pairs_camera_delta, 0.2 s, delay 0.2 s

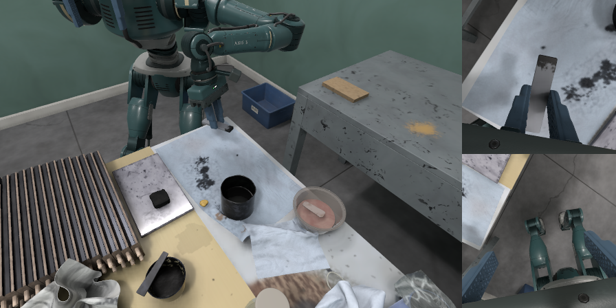R -324 -324 612, 0 71 70, -98 -13 14, 110. L -40 -93 710, 20 79 58, -54 58 -60, 22. Camera 532, 0 -71 -70

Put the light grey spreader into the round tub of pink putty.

R: position x=+0 y=+0 z=+0 | L: position x=+64 y=+38 z=-55 rotation rx=-2.6 ry=+7.1 rz=+3.3 grip=-10
